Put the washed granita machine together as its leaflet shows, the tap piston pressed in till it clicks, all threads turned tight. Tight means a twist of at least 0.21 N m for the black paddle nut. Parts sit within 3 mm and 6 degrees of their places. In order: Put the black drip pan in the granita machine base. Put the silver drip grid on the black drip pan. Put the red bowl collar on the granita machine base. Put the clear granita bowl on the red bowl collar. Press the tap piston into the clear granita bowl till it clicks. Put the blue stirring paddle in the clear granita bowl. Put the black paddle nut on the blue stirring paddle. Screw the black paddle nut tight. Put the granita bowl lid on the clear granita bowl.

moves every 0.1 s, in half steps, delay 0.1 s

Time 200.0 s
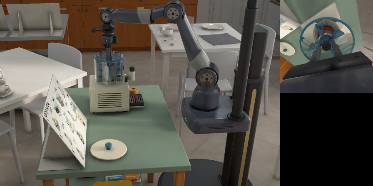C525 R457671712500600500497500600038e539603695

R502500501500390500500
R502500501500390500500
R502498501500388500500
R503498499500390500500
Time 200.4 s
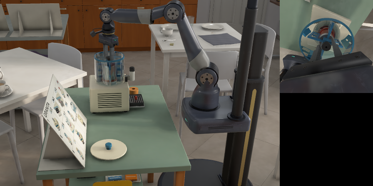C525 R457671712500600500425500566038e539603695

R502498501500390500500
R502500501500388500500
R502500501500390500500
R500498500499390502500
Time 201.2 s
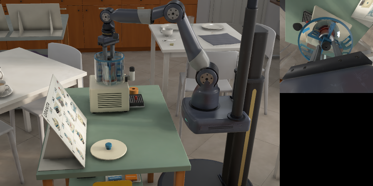C525 R457671712500600500433500426038e539603695

R502500501500564500500
R503500499500602500500
R503500499500610500497
R503500499500610500500
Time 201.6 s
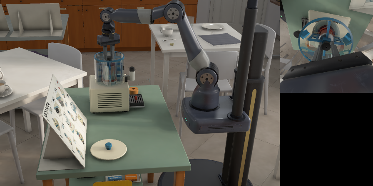C525 R457671712500600501411500454029e539603695

R503500499499608502500
R503500499499610502500
R500500500498612499500
R500500500498610499500
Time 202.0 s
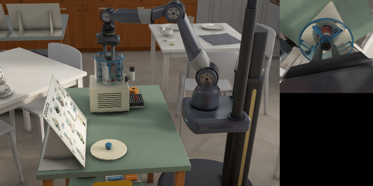C525 R457671712500600501406500534029e540602695

R500498500500610500500
R500498500499612502500
R500498500499610502500
R500498500500610500500
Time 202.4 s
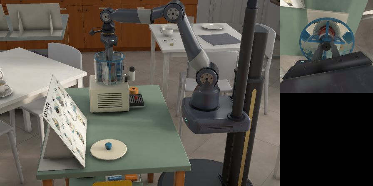C525 R457671712500600500461500592029e539603695

R500498500500610500500
R500498500499612502500
R500498500499612502500
R500498500500610500500
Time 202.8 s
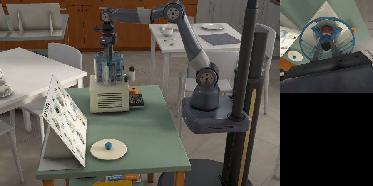C525 R457671712500600500532500595029e539603695

R500498500500610500500
R500498500499610502500
R500498500499610502500
R502498501500610500500
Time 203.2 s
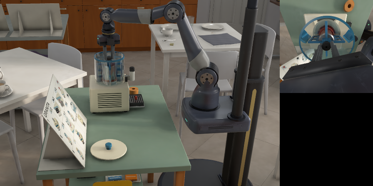C525 R457671712500600500595500531029e539603695

R502498501500610500500
R502498501500610500500
R502498501500610500500
R502498501500610500500
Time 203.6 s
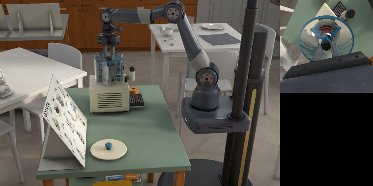C525 R457671712500600500587500451029e539603695

R502498501500610500500
R502498501500610500500
R502498501500604500500
R502498501500566500500
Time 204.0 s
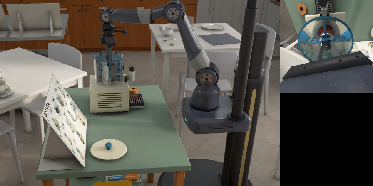C525 R457672712500600500524500403029e539603695

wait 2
R502498501500500500500
hold
R502498501500492500509
R502498501500454500500
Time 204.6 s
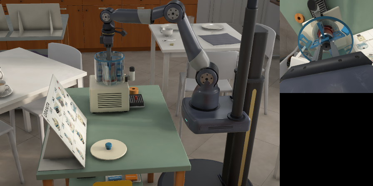C525 R457672712500600500504500400029e539603695

R502498501502414501500
R502498501502394501500
R503498499500390500500
R503500499500390500500
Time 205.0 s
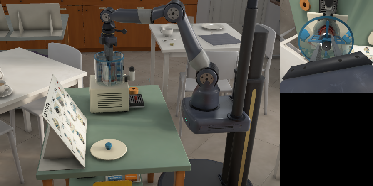C525 R457671712500600501555501417038e540602695

R502500501500392500500
R500498500500390500500
R500498500500388500500
R502500501500388500500
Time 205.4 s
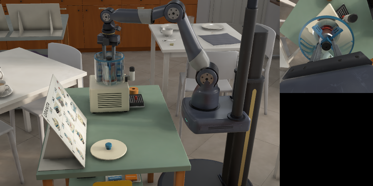C525 R457671712500600500599500483038e540602695

R502500501501390498500
R502498501501390498500
R502498501500390500500
R502498501500392500500
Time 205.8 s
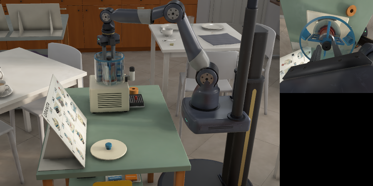C525 R457671712500600500584500554038e539603695

R502498501500388500500
R502500501500390500500
R502500501500390500500
R502498501500388500500
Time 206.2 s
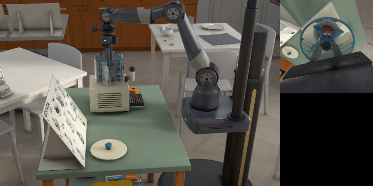C525 R457671712500600500508500600038e539603695

R502498501500392500500
R502500501500390500500
R502500501500390500500
R502498501500390500500
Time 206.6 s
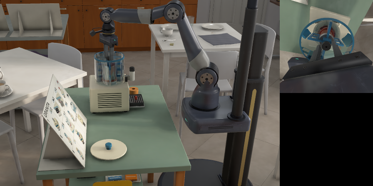C525 R457671712500600500432500573038e539603695

R502498501502390501500
R501500498502390501500
R501498498500390500500
R502498501500390500500
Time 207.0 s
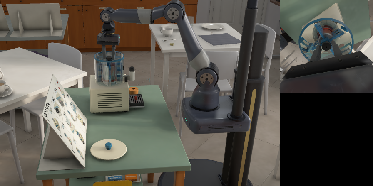C525 R457671712500600500400500499038e539603695

R502498501500390500500
R502500501500390500500
R502500501500406500489
R502498501500482500500
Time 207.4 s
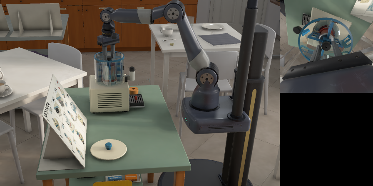C525 R457671712500600500433500426038e539603695

R502498501500564500500
R502498501500602500500
R502498501500612500500
R502498501499612502496
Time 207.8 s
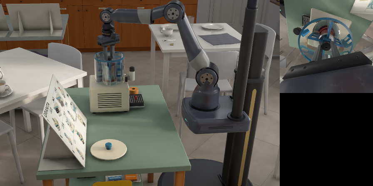C525 R457672712500600500417501444029e539603695

R502498501499612502500
R502498501500610500500
R502498501500610500500
R502498501500612500500
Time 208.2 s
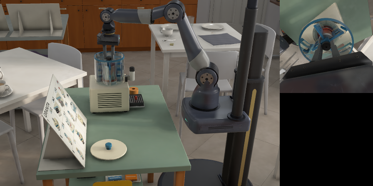C525 R457672712500600500403500524029e539603695

R502498501500612500500
R502498501500610500500
R502498501500612500500
R502498501500610500500
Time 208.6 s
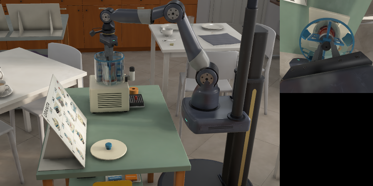C525 R457672712500600500452500588029e539603695

R502498501500608500500
R502498501500612500500
R502498501499610502500
R502498501499612502500
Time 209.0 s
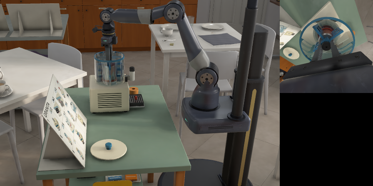C525 R457672712500600500522500598029e539603695

R502498501500610500500
R502498501500610500500
R502498501500610500500
R502496501499612502500
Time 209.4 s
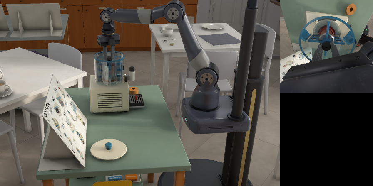C525 R457672712500600500591500541029e539603695

R502496501499612502500
R502498501500612500500
R502500501500472500500
hold
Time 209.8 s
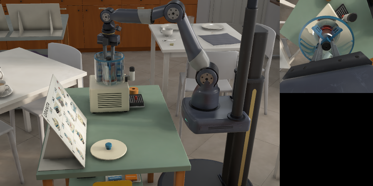C525 R457671712500600500592500460029e539603695

hold
hold
hold
R502500501500500500490
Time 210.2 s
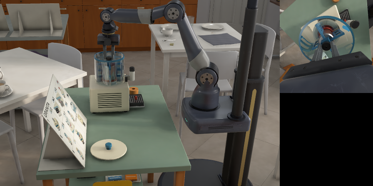C525 R457671712500600500600500492029e540602695

hold
hold
hold
R502500501500504500500
R503500499500516500500
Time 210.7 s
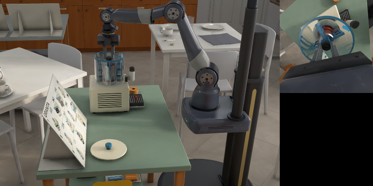C525 R457671712500600500600500492028e540603695

R503500499500528500500
R503500499500534500500
R503500499500534500500
R503500499500534500500
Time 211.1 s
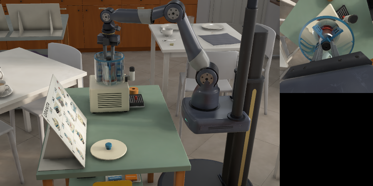C525 R457671712500600500596500472028e540602695

R503500499500530500500
R503500499500518500500
hold
hold
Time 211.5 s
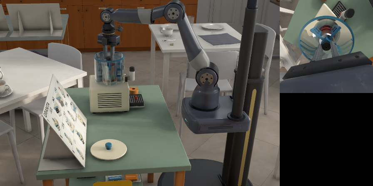C525 R457671712500600500590500457028e540602695

R503500499500512500500
R503500499500522500500
R502500501498526499500
R502500501498524499500
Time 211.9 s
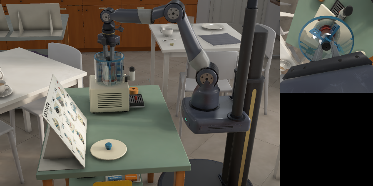C525 R457671712500600500587500450028e540602695

R502500501500516500500
hold
hold
R503500499500502500516
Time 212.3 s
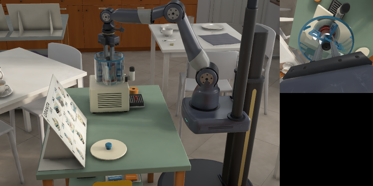C525 R457671712500600500581500441028e539603695

hold
R500498500
hold
hold
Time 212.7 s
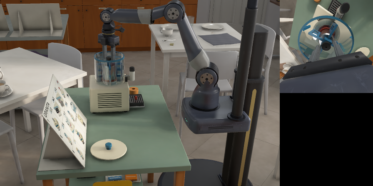C525 R457672712500600500580500440044e539603695

hold
hold
hold
R504498501
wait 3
R502468494499498502500
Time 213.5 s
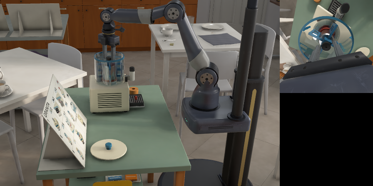C525 R457671712500600500580500440044e540602695

R503442484499494502506
R507444448502474507500
R508470410504454512500
R508496389506444513500
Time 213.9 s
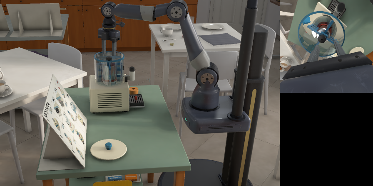C525 R458662704496600501588503452050e543601693

R508520384508442513500
R507534386508442513500
R509540387510440514500
R508544391511442512500
